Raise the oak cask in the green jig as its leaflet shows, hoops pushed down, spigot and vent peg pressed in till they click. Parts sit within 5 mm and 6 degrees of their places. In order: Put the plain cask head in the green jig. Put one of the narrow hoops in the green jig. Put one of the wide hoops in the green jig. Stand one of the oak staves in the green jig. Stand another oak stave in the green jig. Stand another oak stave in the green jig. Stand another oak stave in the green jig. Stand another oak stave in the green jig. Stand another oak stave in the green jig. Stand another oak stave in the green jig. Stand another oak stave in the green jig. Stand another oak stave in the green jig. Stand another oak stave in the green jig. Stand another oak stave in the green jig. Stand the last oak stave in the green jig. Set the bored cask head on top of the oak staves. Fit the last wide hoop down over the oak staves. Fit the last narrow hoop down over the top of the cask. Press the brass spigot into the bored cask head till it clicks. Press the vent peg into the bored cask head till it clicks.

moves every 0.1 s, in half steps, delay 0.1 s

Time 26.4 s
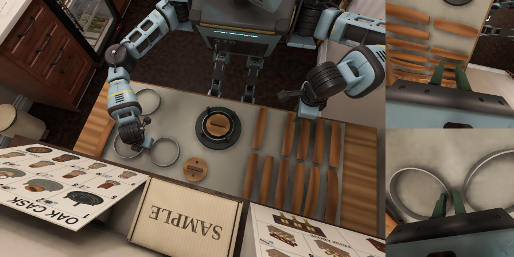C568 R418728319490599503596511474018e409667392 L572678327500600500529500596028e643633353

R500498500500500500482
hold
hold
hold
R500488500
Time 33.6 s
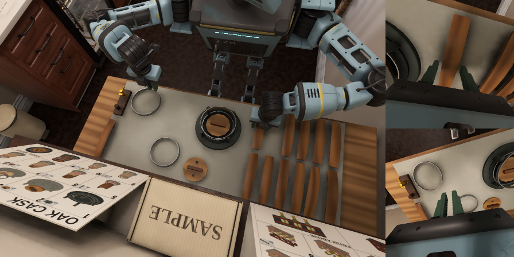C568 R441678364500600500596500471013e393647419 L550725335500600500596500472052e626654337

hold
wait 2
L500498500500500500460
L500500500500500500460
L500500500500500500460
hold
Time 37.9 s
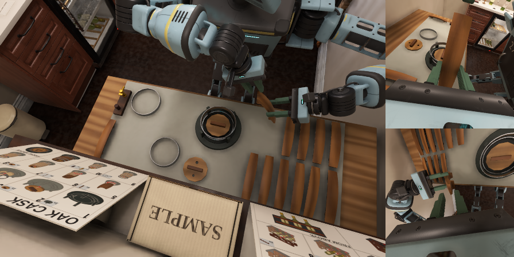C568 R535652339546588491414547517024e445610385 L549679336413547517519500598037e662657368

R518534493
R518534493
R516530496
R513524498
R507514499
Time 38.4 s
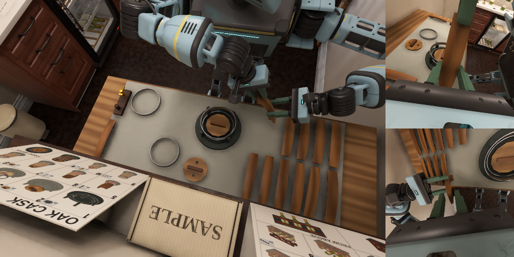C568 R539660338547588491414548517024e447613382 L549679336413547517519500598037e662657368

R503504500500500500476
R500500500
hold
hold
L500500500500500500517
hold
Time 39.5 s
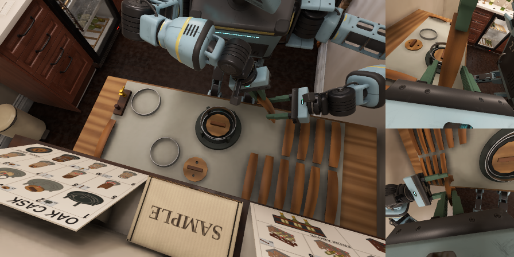C568 R539662337547588491413547516012e446614382 L549679336413547517519500598054e662657369

R448498488492466506500 L532492470507484487497
R445500476489448511500 L521506447514472477500
R442502468489436514500e497522489 L497528432520460469500e477476466
R440502464486432514500e505526483 L475546428522452463500
R439500465485432516500 L467548428521450462500
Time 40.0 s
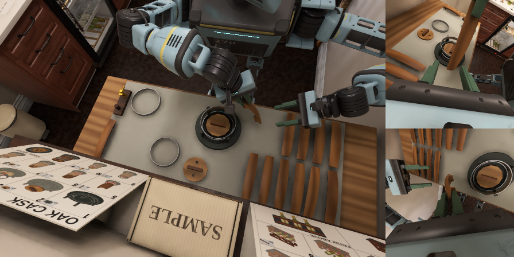C568 R526662333541591500411540480012e443619380 L554680326419559506499489599051e661654367

R439502465485432516500 L467550428522448460500
R440500464483430514500 L467550428522448460500
R439500462485430513500 L467552431522448460500
R436500462486430514500 L468550432522448460500e398456433
R439500462485432516500 L470550434522448460500
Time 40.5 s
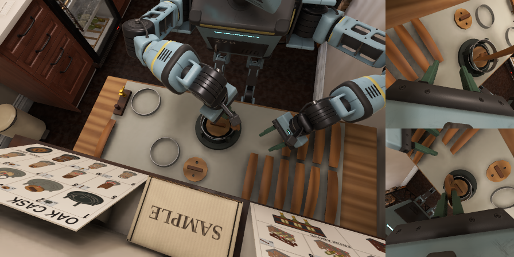C568 R507662322523597509443520420012e447626375 L544695305451587489444479580051e637643345

R439500462485432516500 L470548434522448460500
R440500464486432514500 L471548438522450460500
R446498475486430511500 L473544442521454464500
R453498491487428510500 L474538449518458467500
R462500510490428507500 L481530465514468474500
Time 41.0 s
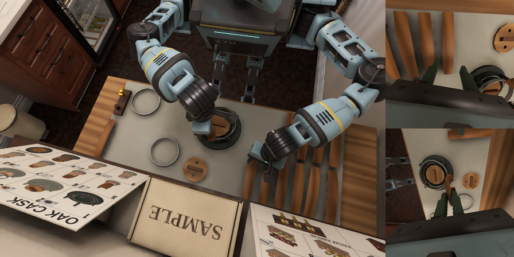C568 R492662314506600505496505400012e448626374 L537706289486599494411490545051e609640334

R472500529492428506500e454496519 L486520478508478483500
R483500548494430503500e448492525 L494510489504490493500
R494498564499430501500
R498498574503428500500 L500500500500500500500
R496498575503428500500
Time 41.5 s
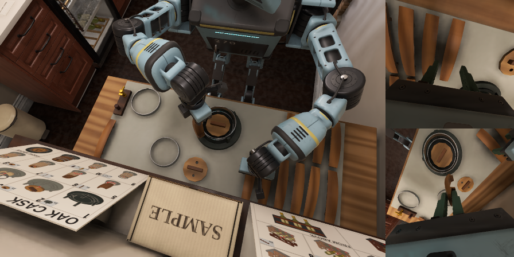C568 R486662323500600499559499419012e436626379 L534711283500600501404500529051e593644332

R495500571501434499500
R498500565501440499500e463496526
R499500550503454500500e476480527
R499498533501470501500e486482520
R500500517500484500500
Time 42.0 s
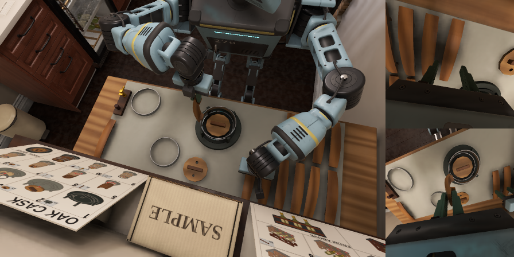C568 R485662342500600500595500468012e425624387 L534711283500600500404500529051e592644332

hold
hold
hold
hold
R513512496501500501500 L501522499
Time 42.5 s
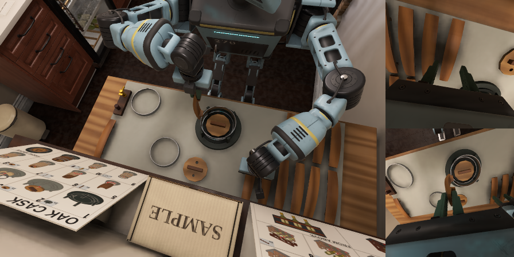C568 R485662343500600499596500472012e424625387 L534711283500600500404500529051e592644332

R524526490 L501544499499502501500
R521542490 L503554497
R510552496 L501550499
R503554500 L497544500
R500548500 L499536501497500500500
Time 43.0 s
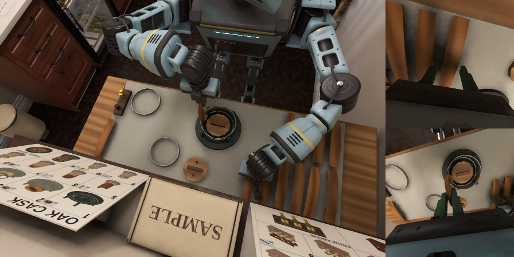C568 R489672342499600500596501472012e426628384 L535723283500600500404500529051e592649331

R503540500 L500520500
R506534500 L501506499500500500500
R506524500500498500500
R503516500
R500508500
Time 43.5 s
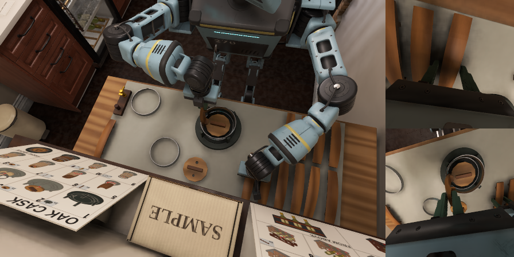C568 R490681342499600500596501473012e425634382 L535726283500600499404500529051e592651331

hold
hold
R500500500500500500511 L500500500500500500460
L500500500500500500460
L500500500500500500460
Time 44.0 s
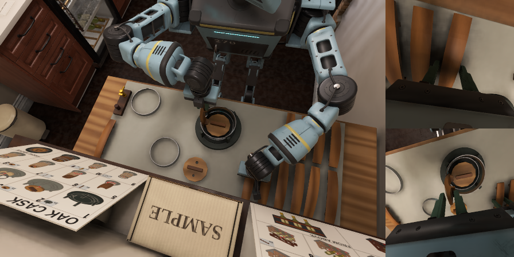C568 R490682342499600500596501473023e425634382 L535726283500600499404500529041e592651331

L500500500500500500490
R500496500 L500496500500500500490
R500476500e504482504 L500478500500500500490e500480503
R503454500e509472506 L501454501
R514432500499500496500e513470504 L503424508497506506500
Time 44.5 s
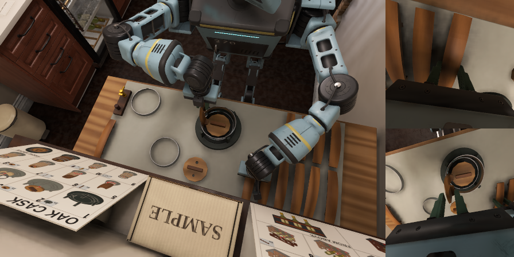C568 R490678341499600500596501473023e426633382 L535723282500600499404500529037e592650331

R530422498498500490500e521466501 L504408518494514511500
R552420495496498484500 L510416532487528521500
R575424495494496477500 L515440551482540530500
R595436495493494470500 L518454562481548537500
R613450493491494466500 L518458571478552540500
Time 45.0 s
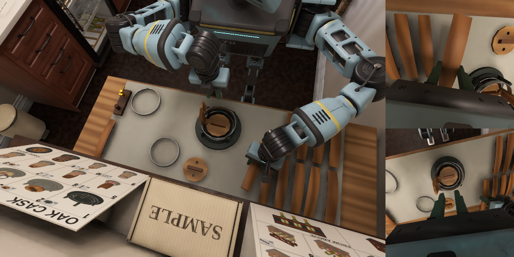C568 R503658341514599497596486475023e432625382 L537703292480597490416488552037e610638335

R619470493491494463500e541502478 L518460573478552540500
R617482495491494463500 L516460575476554541500
R593490496494496469500 L518462576478554543500
R565496497497498477500 L519462578479554541500
R537500497498498487500 L519460578478556540500
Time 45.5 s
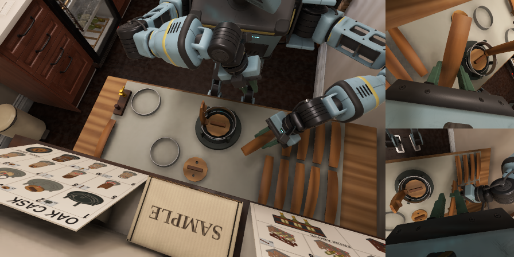C568 R532651339543590492588456481023e442626376 L542692312440579490458480589037e642645348

L521460579476556541500
R500502500499500499500 L521462576478552540500
L522464572481548537500
R499500499 L516470558485540530500
L512480539489528523500
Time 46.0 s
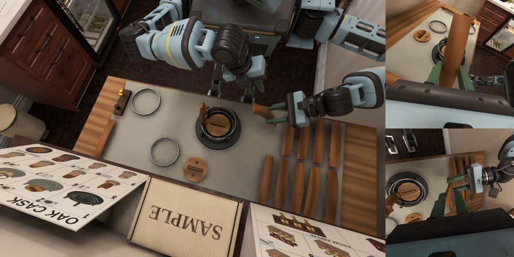C568 R535651339546588491586453483023e443628375 L548682332416553510509495599037e659656365

L506490523493516513500
L503496508499506504500
hold
hold
hold
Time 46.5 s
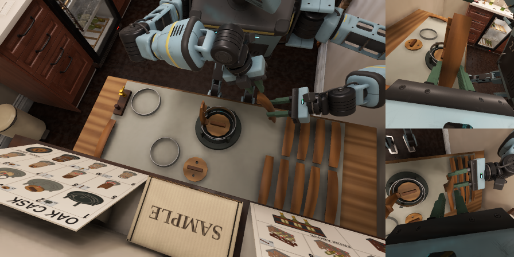C568 R535651339546588491586453483023e443628375 L549679336413547517519500598037e662658368

R506516497
R513530496497500500500
R516536496
R518534496
R517532497
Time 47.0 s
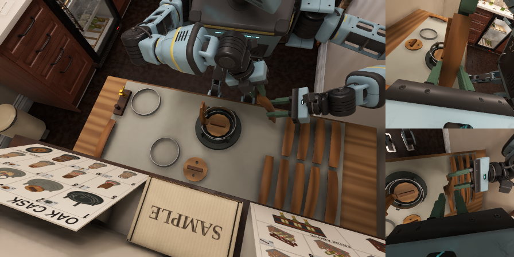C568 R537657338546588490586453483023e444630374 L549679336413547517519500598037e662658368

R514528497
R507514499
R503504500499500499477
L500500500
hold
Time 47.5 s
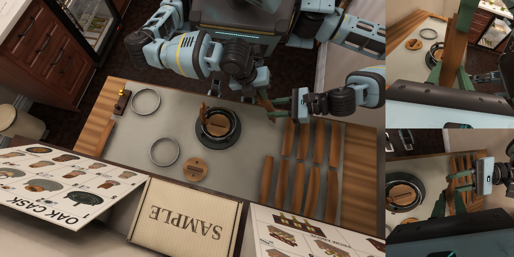C568 R540662337547588489586452483014e446632372 L549679336413547517519500598037e662658368

hold
L500500500500500500517
hold
hold
hold
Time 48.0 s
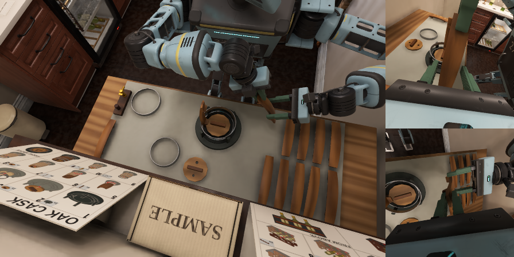C568 R540662337547588489586452483012e446633372 L549679336413547517519500598054e662658368

R497500500500502500500 L503500500
R479500502503508500500 L518492496
R460500500504516501500 L534484488501498499497
R453498493509532503500e466482520 L538490470506486489500
R455498486514550503500e476470521 L532506447514472477500
R453500482518562504500e487480513 L513528429520460469500e486480478
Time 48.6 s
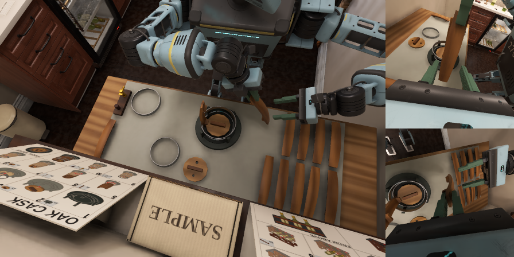C568 R533662337544589486583454470012e440631375 L555677333414549514515498599051e664657371

R452502481520566505500e489472517 L494544424522452463500
R452500481517568505500 L487550422522448460500
R452498481517568505500 L487552425522448460500
R452500483517568505500 L487550425522448460500
R452500483517566505500 L487550425522448460500
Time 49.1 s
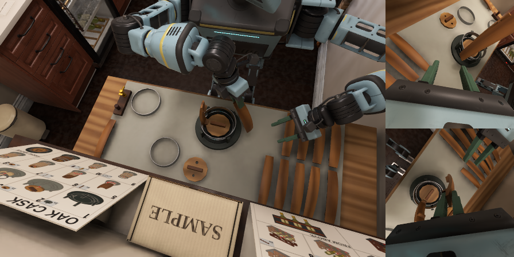C568 R520662332529593479550466420012e437623380 L554688313434575494468480593051e655652359

R452498483518568504500 L488550427522448460500
R453498485518568504500e507478510 L489550428522448460500
R453500485517566505500e510476510 L489548431522448460500e396472440
R453500485517566505500 L489546434522450460500e385476443
R452498486517566505500 L491544438522452463500
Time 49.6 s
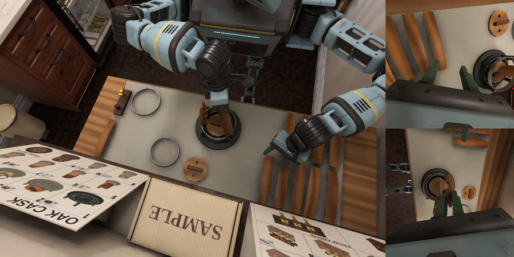C568 R507662328513598483492483402012e438617383 L552702293470595489423483561051e632645342

R453498488517566505500 L490540445518458467500
R455500492516568504500 L493532459514468474500
R458498498514568503500 L494520475510478484500
R460498506511568503500 L497510489506490491500
R463498514509568503500
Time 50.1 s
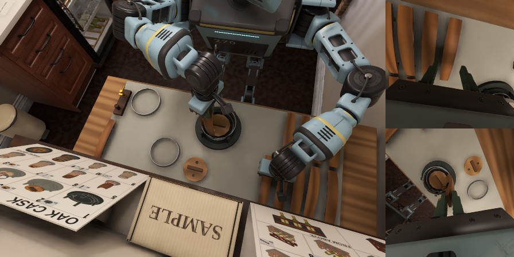C568 R494662325502600494435497424012e440615383 L549711280498600500404499529051e606645333

R466498523507564501500e483482523
R471500527504558501500e480482526
R478500523501544501500
R486500517500530500500
R494500509e487504504
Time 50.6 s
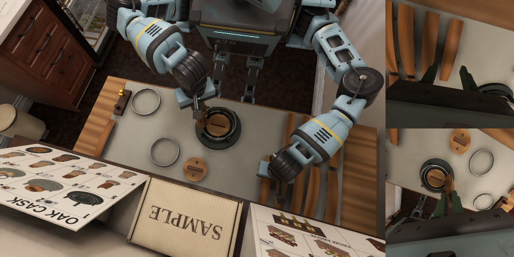C568 R486662331499600500405499470012e436611389 L549711280500600500404500528051e604646332

R500498503500504500500
hold
R500500500
hold
hold
R513512504501496499500 L501522499
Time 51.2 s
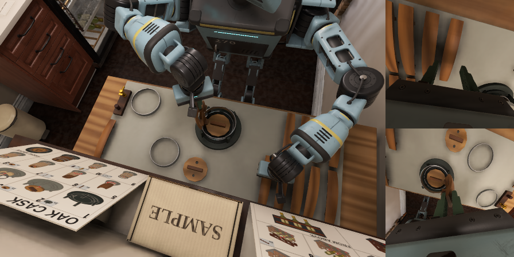C568 R485662332500600500403499476012e434611389 L549711280500600500404500528051e604646332

R524528510501490499500 L504546499497500500500
R520544508500492500500 L504556499
R510550504 L503550497
R503554503 L500544497
R503552503 L500538500
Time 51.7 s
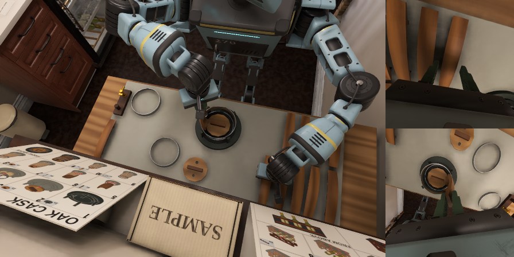C568 R489670333500600500404500472012e434614387 L550721279500600499404500528051e605651332

R504542501 L500520500
R503532503500502500500 L500506500
R501522504500504500500 L500500500
R500516506500508500500
R500508503
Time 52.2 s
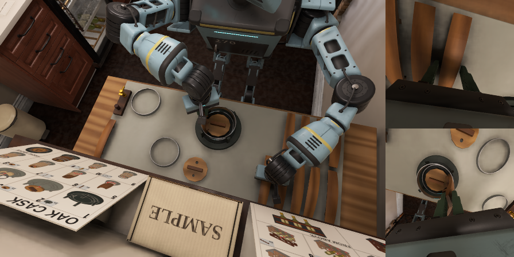C568 R490681334500600500404500473012e433618385 L550727279500600499404500528051e604653331

R501502501
hold
hold
R500500500500500500511 L500500500500500500460
L500500500500500500460
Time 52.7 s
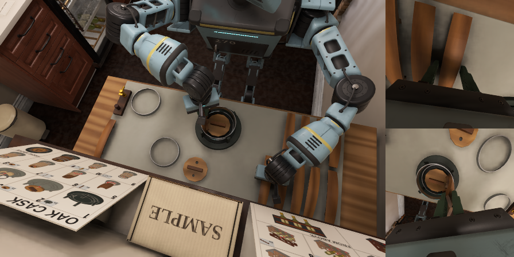C568 R490682334500600500403500476012e433618385 L550727279500600499404500528051e604653331

L500500500500500500460
L500500500500500500490
R500496500 L500496500500500500490
R500478500e504486507 L500476500500500500490
R503454500e507476513 L499452501
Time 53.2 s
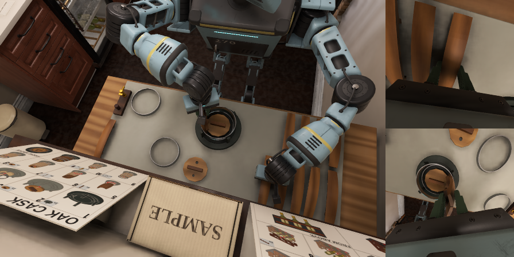C568 R490682334500600500403500476023e433618385 L550726279500600499404500528037e604653331

R514432503501504496500 L500424508497506506500e523456508
R530420504501508490500 L499408518494514511500
R558416507503516483500 L499414538486528523500
R582420511504524476500e527488496 L498436559482544533500
R605432510503530469500e524502487 L499450572478552540500
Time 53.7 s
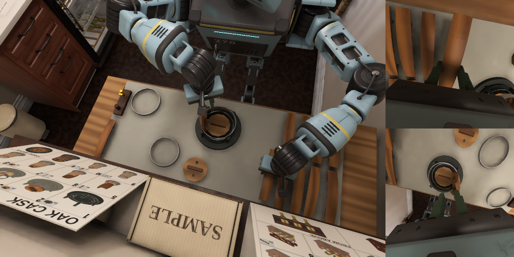C568 R499662336510600501402510485023e438611387 L549706286487599492410492544037e621643337

R616454513502532463500e524502487 L496458575476554541500
R619472510501532462500 L494460578476554541500
R612484509498532465500 L494460581478554543500
R589492509497526472500 L497460581478554543500
R561498506497518480500 L498458582476556541500
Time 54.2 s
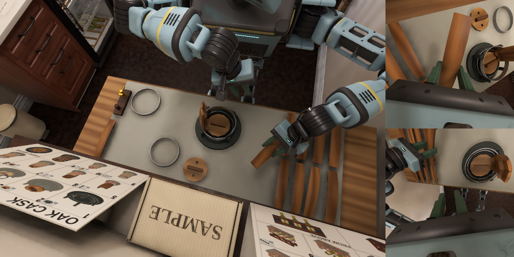C568 R527652338538592495408538511023e443611385 L549695304450586488444479580037e643648349

R531500503500508489500 L498458585476556541500e563528559
R508500500500502494500 L498460585476554541500e551526556
L499460581478552540500e540526548
L501464574479548538500e531518539
L502472558485538530500e519514527
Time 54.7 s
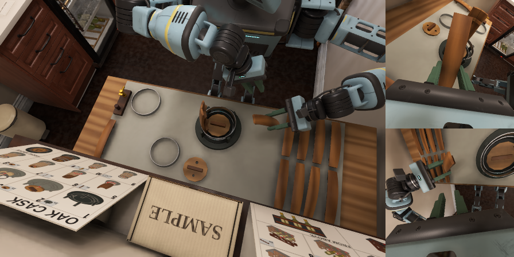C568 R535651339547588491414548518023e444610385 L548684327420560504497490599037e659655364

L502480538489526520500
L500490520496514510500
hold
L500500500
L500500500500500500500
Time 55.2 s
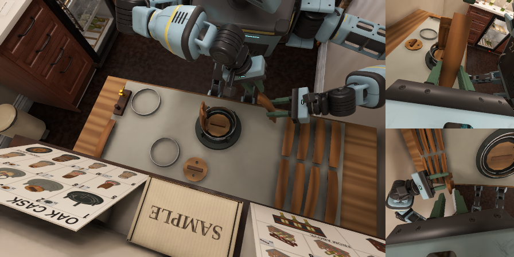C568 R535651339547588491414548517023e444611385 L549679336413547517519500598037e662658368

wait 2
R508514494
R515528490
R520536491
R518534493500498497500
R517530494
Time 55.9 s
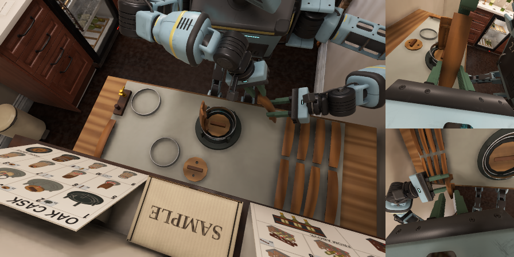C568 R538657337547588491414548517023e447613382 L549679336413547517519500598037e662658368

R514526497500500500500
R508516500
R503504500500500500477
hold
hold
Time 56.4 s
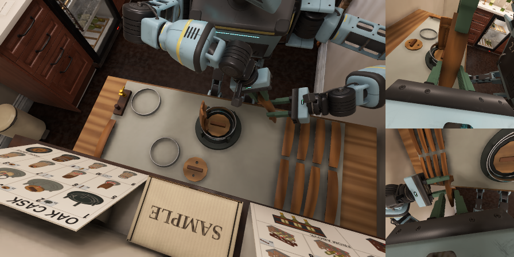C568 R541662337547588492414548517014e448615380 L549679336413547517519500598037e662658368

R500500500
L500500500500500500517
hold
hold
hold
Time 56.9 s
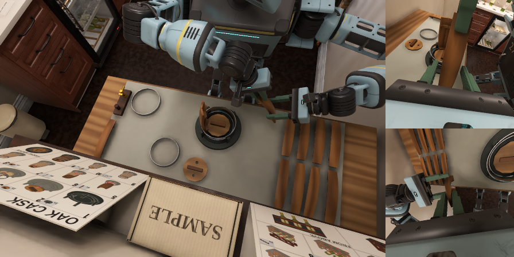C568 R541662337547588492414548517013e448615380 L549679336413547517519500598054e662658368

R497500500500502500500 L503500500
R477500503501506501500 L520490497
R458498503504514504500 L538482493496504499500
R445498502510534510500 L552492492486520492497
R442500499513552515500e485476524 L558510492476536485500
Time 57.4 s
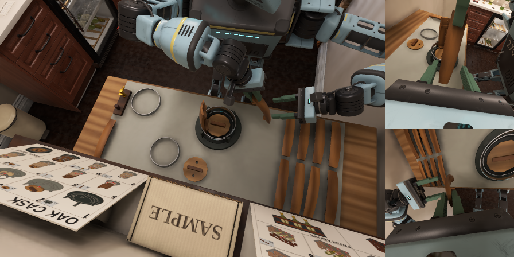C568 R534662337545589490415546525013e445614382 L554677335414548518522502598054e663657370

R441500498516560518500e487490513 L547530492469548480500
R439500496517564520500e489500506 L534546494464554476500
R436500496517566520500e493502501 L525552494460556475500
R436500499519566518500e497500500 L527550493460556475500
R439498499519566518500e500502497 L530548493462556476500
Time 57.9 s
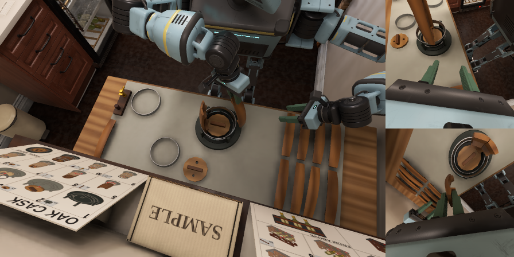C568 R518662337521597485439525575013e441611386 L565687334439572533565522573051e659657364

R443498495519568518500e507498499 L530550493462556476500
R453500485516568515500 L528548488460556475500
R463498475514568511500 L528546488460554475500
R476500459513570507500 L528546488462554476500
R484500448509570503500 L528546486462556476500e487494487
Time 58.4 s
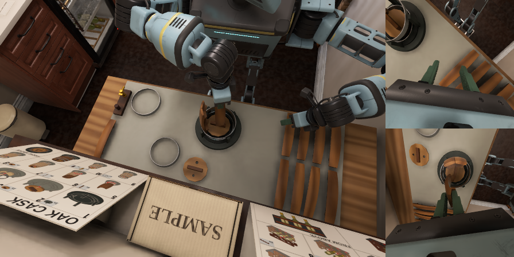C568 R505662333501600495496505600013e444610385 L573700331475593525596521520051e653656357

R480500452506570500500 L527542484463552478500
R469500464503570500500 L522536486467546479500
R457500481503566500500 L515528490476536485500
R450498493500560500500e482486516 L510518493483524489500
R458498500500546500500e492470526 L506508497491512494500
